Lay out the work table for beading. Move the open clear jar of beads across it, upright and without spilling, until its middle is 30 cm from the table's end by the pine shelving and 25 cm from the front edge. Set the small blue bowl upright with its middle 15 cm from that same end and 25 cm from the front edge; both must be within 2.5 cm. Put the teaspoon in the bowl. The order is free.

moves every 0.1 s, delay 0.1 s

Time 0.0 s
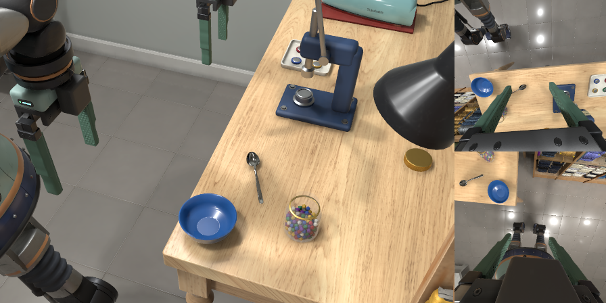C546 R451622360501600501467501406080e409576304 L494642457501600500534500594080e433590493

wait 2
L501501502499497499500
L502502505498493499500
L504504508497489498500e495504506
L506505510495485497500e492505508
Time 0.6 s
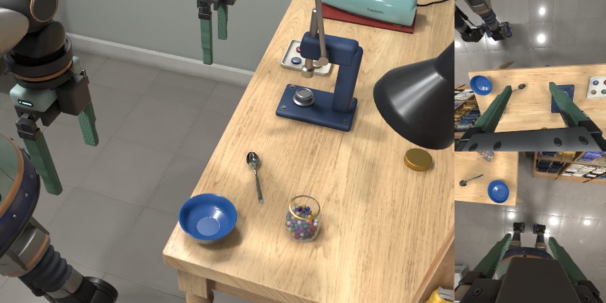C546 R451622360501600501467501406080e409576304 L495642458501600499529501596080e433591494

L506507512493481497500e490508510
L508509513492477497500e489513512
L510512514490473497500e489515513
L511515513488471497500e489519514
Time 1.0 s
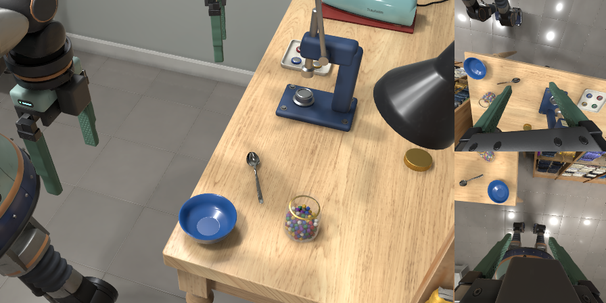C546 R451622360501600501467501406080e409576304 L497645463508599490501510600080e429595498

L511518511486469498500e490523514
L513520507485468500500e491526513
L515523502483467501500e494527511
L516525497482468502500e496529509
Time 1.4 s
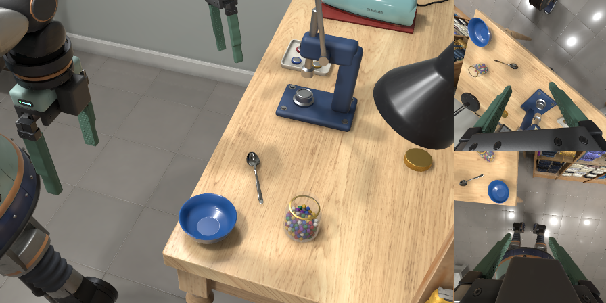C546 R451622360501600501467501406080e409576304 L503653467519595475457530585080e424604504

L518525490480469504500e501531506
L520525482479469506500e505531503
L520524475479471507500e508529501
L520521468479474508500
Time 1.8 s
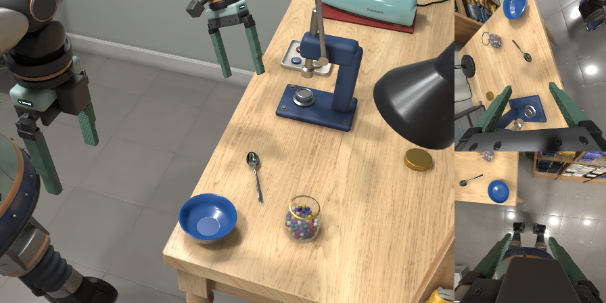C546 R451622360501600501467501406080e409576304 L511664463529586459423547543080e425618507

Re500500500 L521518461479476509500e515526494
L521515457480478510500e518521492
L520509453481480510500e519518489
L517506451482483510500e521515487
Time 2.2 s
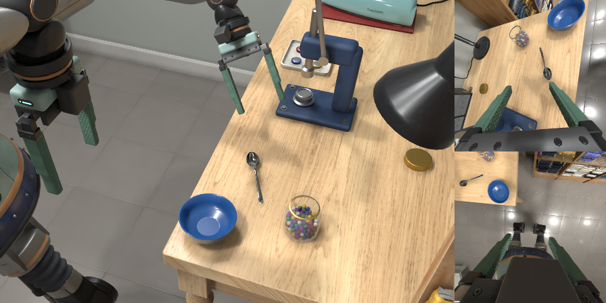C546 R451622360501600501467501406080e409576304 L520672447536575445409541497080e431629504

L514502451484485510500e521511486
L512499453485487509500e520506486
L510497454487489509500e520503485
L509495459489491508500e519501485
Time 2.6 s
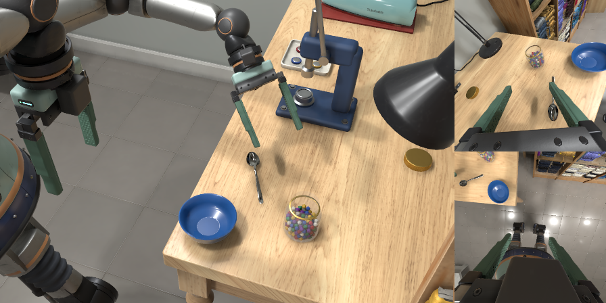C546 R451622360501600501467501406080e409576304 L527673425539566436408523467080e441635498

L506494464490493507500e516499487
L504494469492494506500e514498488
L503493474494495504500e511498490
L502495479495497503500e509496492
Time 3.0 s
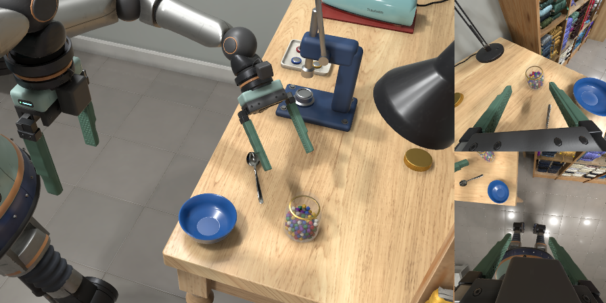C546 R451622360501600501467501406080e409576304 L530671409540560431411506454080e448634492

L501497485496498503500
L502497492
hold
hold
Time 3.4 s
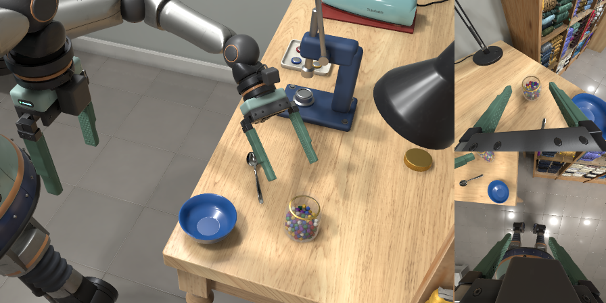C546 R451622360501600501467501406080e409576304 L531669402540558429413500451080e451633489

hold
L499508500
L499516500
L501525497
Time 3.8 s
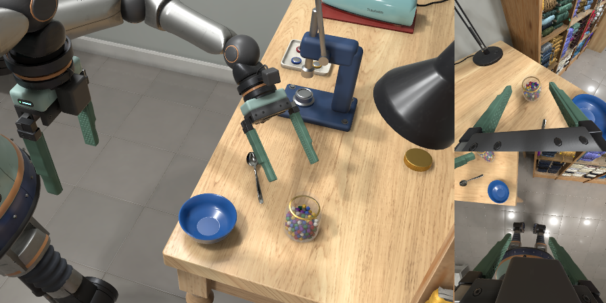C546 R451622360501600501467501406080e409576304 L531670402540558429413500451080e451634489

L504530494
L507530489
L509527484
L509523483
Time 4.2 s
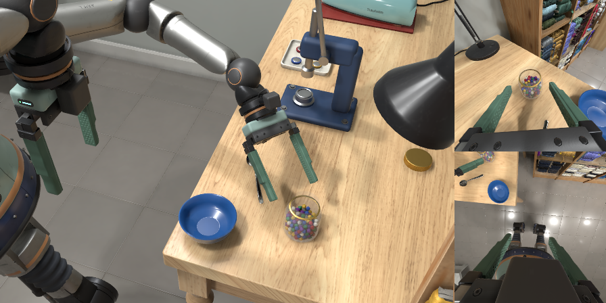C546 R451622360501600501467501406080e409576304 L532682399540557429413500451080e453639486

L508519484500499500500
L509515485
L509513484
L508511486
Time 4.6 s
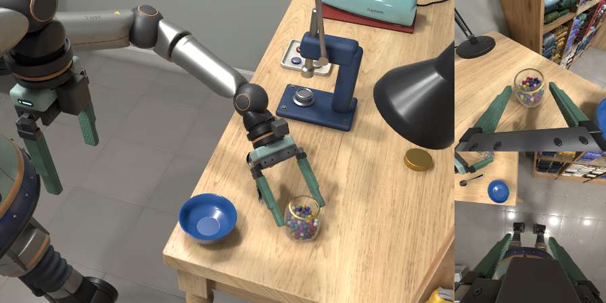C546 R451622360501600501467501406080e409576304 L536691392541557429413500451080e458644478

L506509490
L503505494
hold
hold
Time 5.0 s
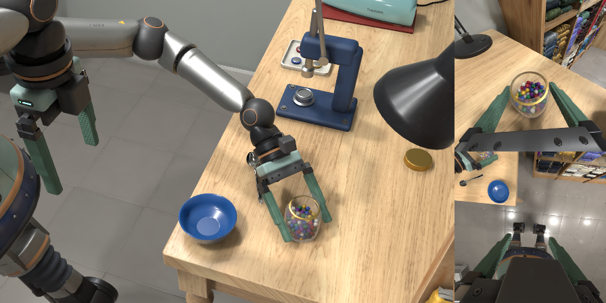C546 R451622360501600501467501406080e409576304 L539695387540557429413500451080e460646473

L500499501500500500483
hold
L500500500
hold
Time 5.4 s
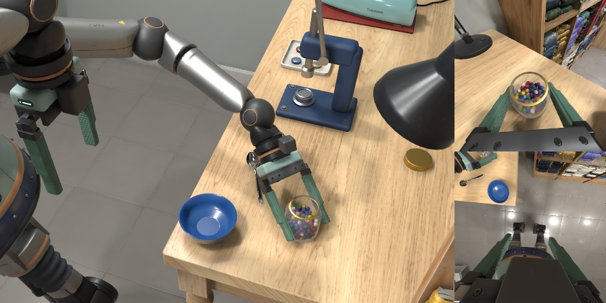C546 R451622360501600501467501406080e409576304 L539695387541557429413500450067e460646473

L500499500
L500495500500500500494
L500489500e502490502
L500482500e502488503
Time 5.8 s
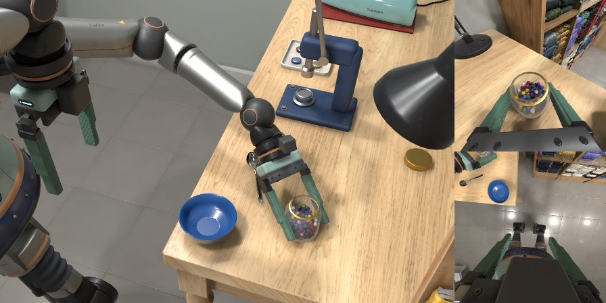C546 R451622360501600501467501406080e409576304 L539694387540558429413500450067e460646473

L500479500
L500482500
L500487500
L500493500
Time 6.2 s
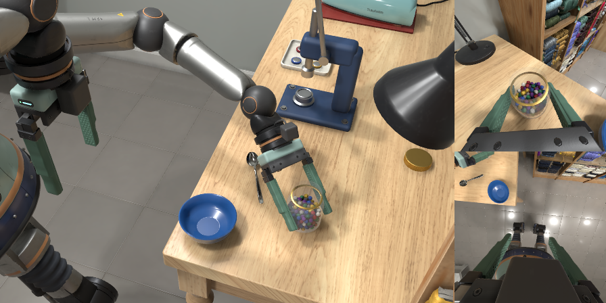C546 R451622360501600501467501406080e409576304 L539686387541558429413500450067e460641475

hold
hold
hold
L504500508500498500500
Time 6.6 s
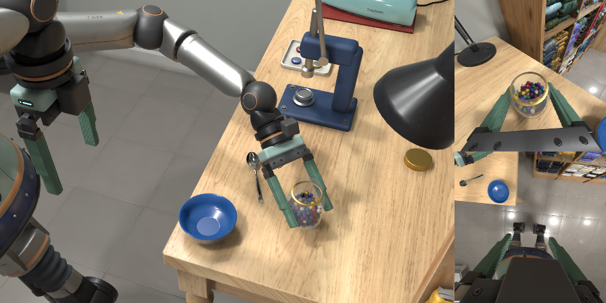C546 R451622360501600501467501406080e409576304 L539685387541557429413500450067e460641475

L509499518500496500500
L515498530500494500500
L519497538501492500500
L522497542501490500500
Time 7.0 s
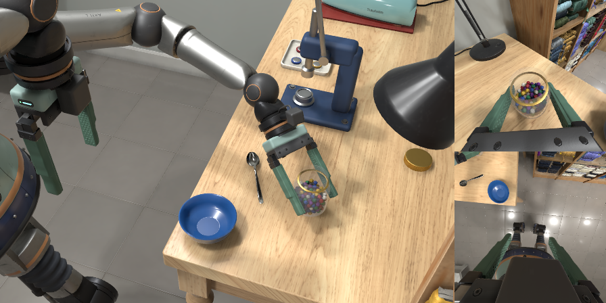C546 R451622360501600501467501406080e409576304 L544684397545558432417500444067e459641477

L523497544500490500500
L522497544500490500500e496495508
L521499543500490500500
L518506534500492499500
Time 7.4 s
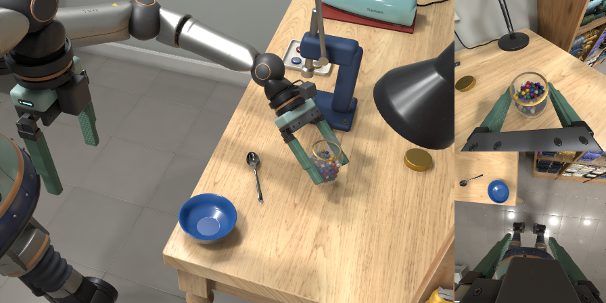C546 R451622360501600501467501406080e409576304 L553683416555558440426500433067e457639481

L513515525500494499500
L507522513
L502524504
L499520500
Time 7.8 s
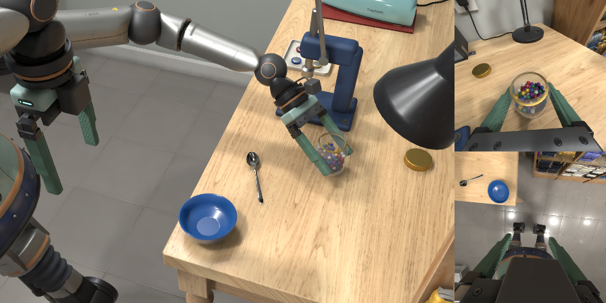C546 R451622360501600501467501406080e409576304 L558690425559557444431500428067e456642481

L500513500
L500506500
L499503499
hold
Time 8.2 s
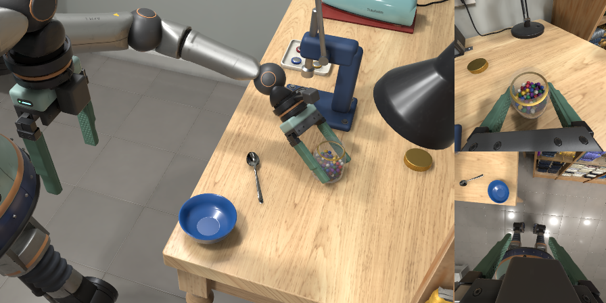C546 R451622360501600501467501406080e409576304 L558695425560557444431500427067e456645480

L499503499500500501500
hold
L499503499500500500513
hold
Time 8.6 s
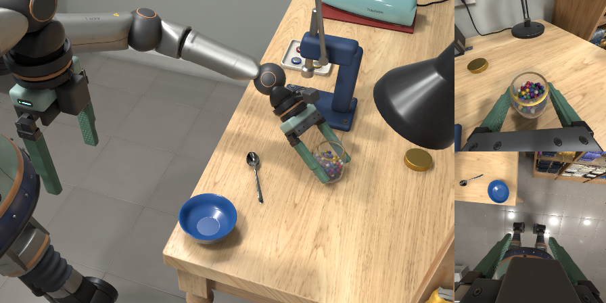C546 R451622360501600501467501406080e409576304 L558695425560557444431500427069e456645480

hold
hold
L499499501
L495494505
L490487510
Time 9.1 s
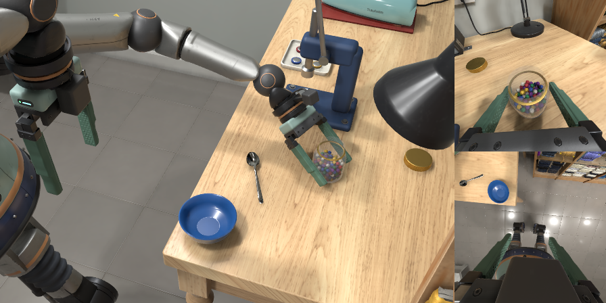C546 R451622360501600501467501406080e409576304 L558695425560557444431500427080e456645480

L484478516
L478473519501501500496
L470474515506505498500
L464478505511509496489
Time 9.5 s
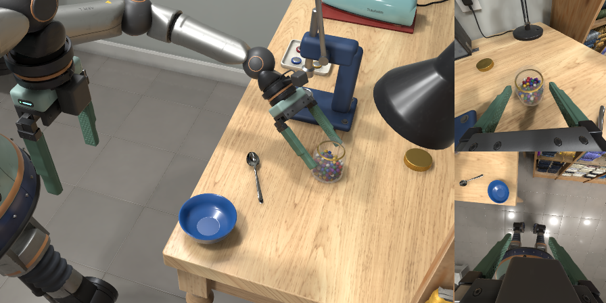C546 R451622360501600501467501406080e409576304 L551687431560557444431501427080e450639490

L459487493518515494500
L454495483524520492493
L454498478525522492500
L453498477524524492493
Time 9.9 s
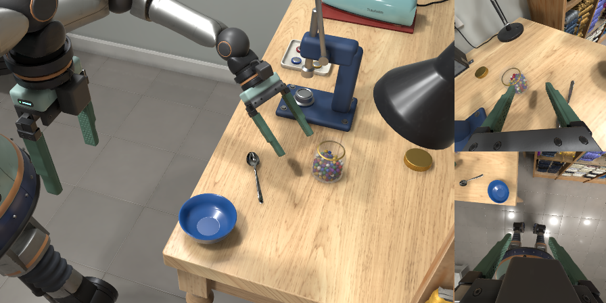C546 R451622360501600501467501406080e409576304 L533680429554566448419525447062e441632498

L453498477523525493500
L453498478523526494493
L453498478522527495500e506493497
L453498478521528495493e509495493
